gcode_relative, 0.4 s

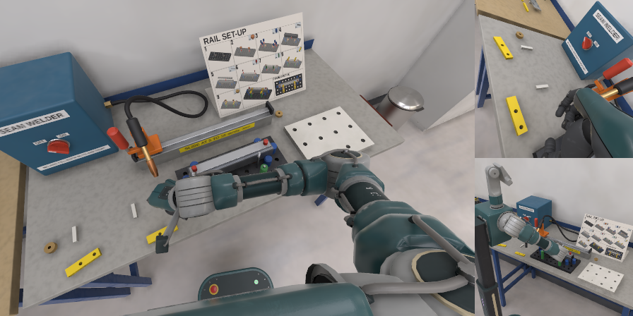R 325 141 108, 0 0 -100, 54 84 0, 22, tips 16 21 107, 17 73 108, 6 44 74, -10 40 66, -22 39 60. Base. Head -9 59. Camera 120 -12 701, 50 -8 -86, -15 -99 0

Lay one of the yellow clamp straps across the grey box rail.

G91 G1 X-12.4 Y24.0 Z-1.7 A-0.2 B0.2 C-16.7 S22.0
